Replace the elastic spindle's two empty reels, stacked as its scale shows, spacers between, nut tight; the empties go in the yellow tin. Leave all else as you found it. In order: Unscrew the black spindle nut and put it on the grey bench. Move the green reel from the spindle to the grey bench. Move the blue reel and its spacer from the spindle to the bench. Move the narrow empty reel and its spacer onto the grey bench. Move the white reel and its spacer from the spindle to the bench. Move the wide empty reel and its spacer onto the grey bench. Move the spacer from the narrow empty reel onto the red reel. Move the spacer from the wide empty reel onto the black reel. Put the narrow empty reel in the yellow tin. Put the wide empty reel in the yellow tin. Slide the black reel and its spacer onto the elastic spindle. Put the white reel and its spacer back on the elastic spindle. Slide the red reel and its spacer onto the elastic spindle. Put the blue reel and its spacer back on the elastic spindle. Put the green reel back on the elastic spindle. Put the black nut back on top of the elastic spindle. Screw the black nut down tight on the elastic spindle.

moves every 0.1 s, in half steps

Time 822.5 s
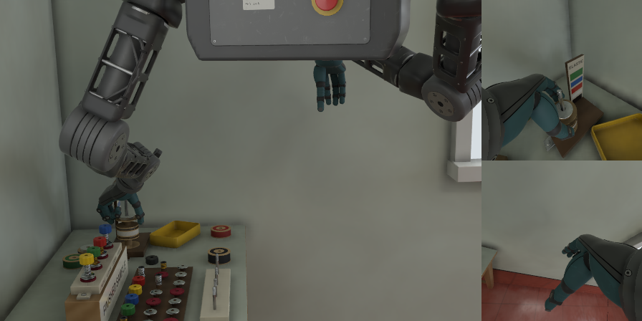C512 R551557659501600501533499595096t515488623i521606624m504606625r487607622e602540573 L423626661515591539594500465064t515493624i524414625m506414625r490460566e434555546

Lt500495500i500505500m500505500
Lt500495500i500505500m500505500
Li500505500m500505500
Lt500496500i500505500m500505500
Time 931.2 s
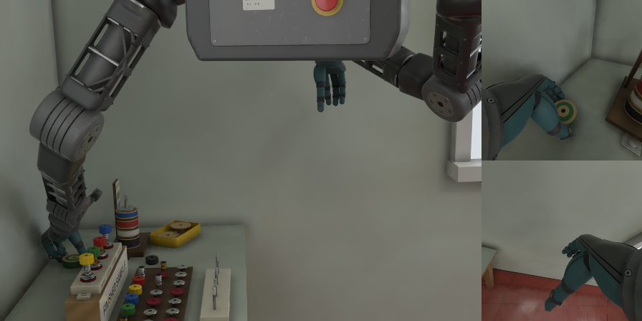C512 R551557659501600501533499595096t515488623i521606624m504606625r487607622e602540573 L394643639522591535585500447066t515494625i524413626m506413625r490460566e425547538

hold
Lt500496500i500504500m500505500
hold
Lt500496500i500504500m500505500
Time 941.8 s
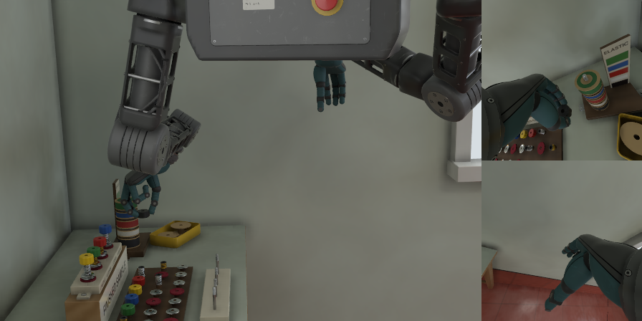C512 R551557659501600501533499595096t515488623i521606624m504606625r487607622e602540573 L436615646500600500593500536025t515474624i524435625m506434625r490459558e452561564

L466442544500464500500
L457446555500466500500e526490580
L452454560500470502500e543486586
L463478554e533484571
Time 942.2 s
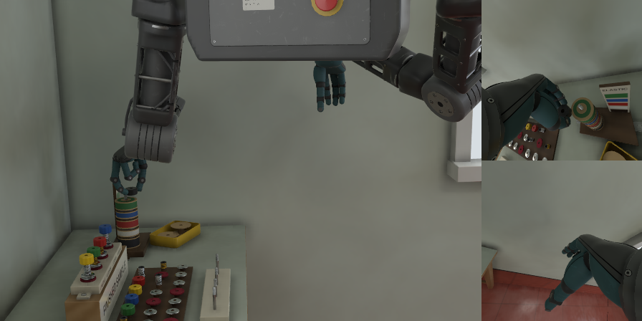C512 R551557659501600501533499595096t515488623i521606624m504606625r487607622e602540573 L427604656500600500582500558025t515474624i524435625m506434625r490458556e457559580

L473500537500494500500
L482508516
hold
hold
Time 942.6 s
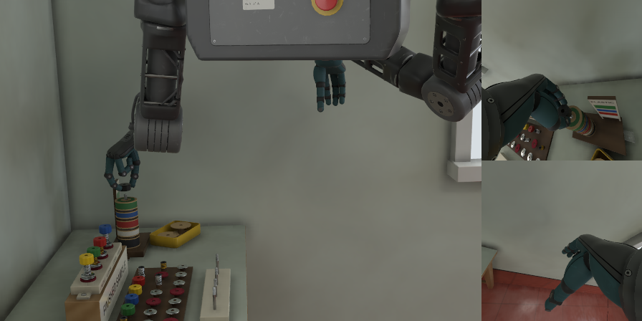C512 R551557659501600501533499595096t515488623i521606624m504606625r487607622e602540573 L423604661500600500580500560025t515474624i524435625m506434625r490458556e458557586

L502500500
hold
hold
L500508502
L500516502
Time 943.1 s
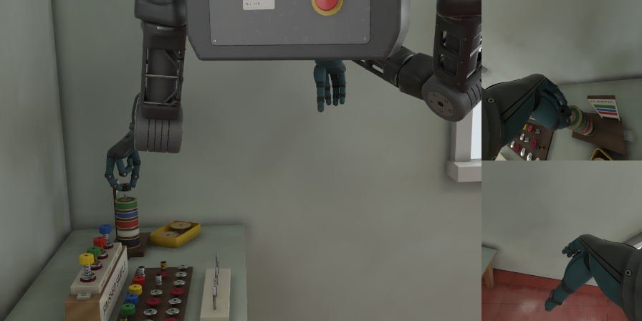C512 R551557659501600501533499595096t515488623i521606624m504606625r487607622e602540573 L423604661500600500580500560025t515474624i524435625m506434625r490458556e458558586

L500520500
L500518500
hold
hold
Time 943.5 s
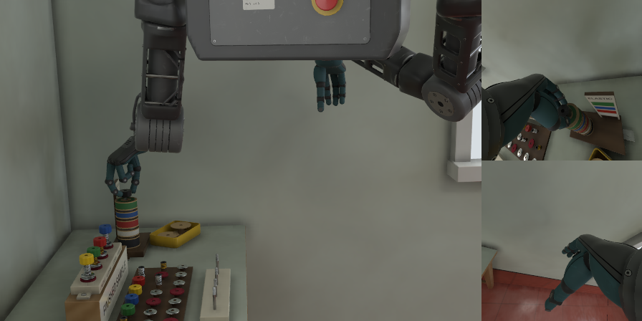C512 R551557659501600501533499595096t515488623i521606624m504606625r487607622e602540573 L423608661500600500580500560025t515474624i524435625m506434625r490458556e458557586

hold
L500504500t501478493i499511497m499511496r500499501
L500508500500506500500t503464485i498518494m499518492
L500508500500534500500t505459481i497521492m499521490
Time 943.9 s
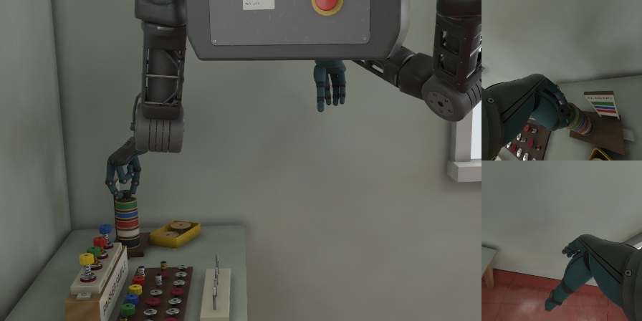C512 R551557659501600501533499595096t515488623i521606624m504606625r487607622e602540573 L423609661500600500581500559023t514473624i524435625m506434625r490457557e458558586

L498504500500558500500t504468488i497516495m500516493
L500500500500546500500t502489497i499505498m500506498
L500502500500520500500t501502500i500498500m500499500
L500502500t500503500i500496500m499496500
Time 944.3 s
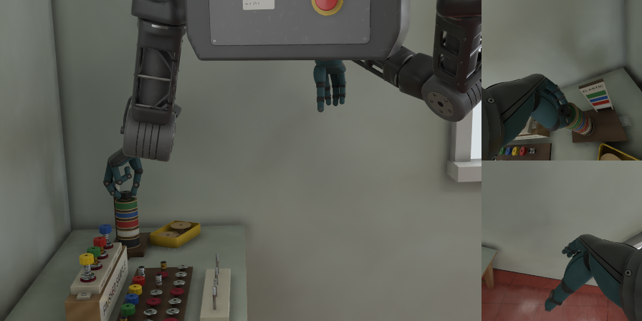C512 R551557659501600501533499595096t515488623i521606624m504606625r487607622e602540573 L423609661500600500594500533025t515474624i525434625m506434625r490457557e454559578

Lt500505500i500495500m500495500
Lt500507500i499492500m500492500r500502504
Lt500504500i499495500m500495500r500501505
Lm500498500r500501505
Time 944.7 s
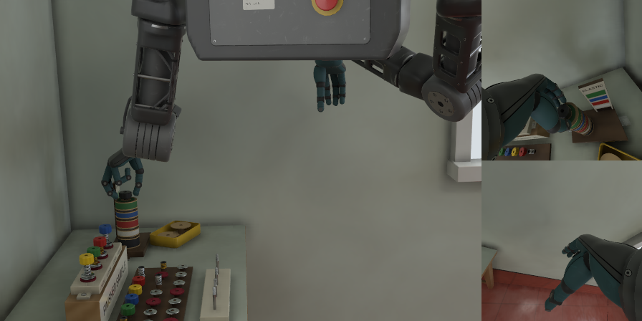C512 R551557659501600501533499595096t515488623i521606624m504606625r487607622e602540573 L423609661500600500594500533038t515480624i524428625m506427625r490458559e454559578

L498500498r500501505
L488500482
L476500469r500501503
L470502468
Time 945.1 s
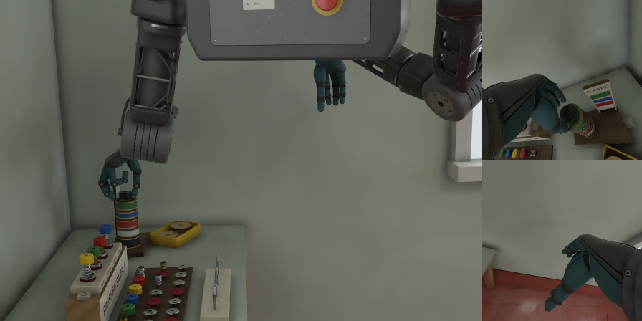C512 R551557659501600501533499595096t515488623i521606624m504606625r487607622e602540573 L421609658500600500594500533042t514484624i524427625m506426625r490460565e453560575

L467502476t501496500
L463500491t502492500
L463498507t504491500
L469498524t507490500e483492522
